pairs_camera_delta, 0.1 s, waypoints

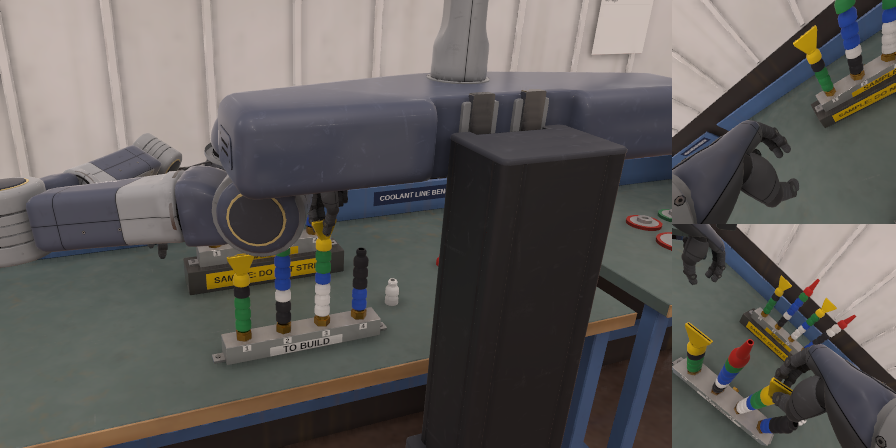R -22 4 1124, -5 91 41, -49 -38 79, 5, tips 16 35 124, 27 55 124, 7 55 125, -10 43 56, -22 42 51. L -341 41 1148, -2 92 40, 49 36 -80, 39, tips 15 -20 124, 24 -73 125, 6 -74 125, -10 -41 66, -21 -39 60. Base. Camera 1555, 2 -92 -40

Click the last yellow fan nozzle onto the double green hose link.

R: position x=+0 y=-3 z=-1 rotation rx=+0.0 ry=+0.0 rz=+0.5 grip=-5 thumb thumb_x=+4 thumb_y=+37 thumb_z=-19 index index_x=-6 index_y=-16 index_z=-8 middle middle_x=-2 middle_y=-20 middle_z=-11 ring ring_x=+0 ring_y=-1 ring_z=+1 little little_x=+1 little_y=-1 little_z=+0 | L: position x=+0 y=+0 z=+0 rotation rx=+0.1 ry=+0.3 rz=+0.8 grip=+1 thumb thumb_x=+0 thumb_y=+0 thumb_z=+0 index index_x=+0 index_y=+0 index_z=+0 middle middle_x=+0 middle_y=+0 middle_z=+0 ring ring_x=+0 ring_y=+0 ring_z=-1 little little_x=+0 little_y=+0 little_z=+0 | base forward=+0 left=+0 turn_left=+0.0
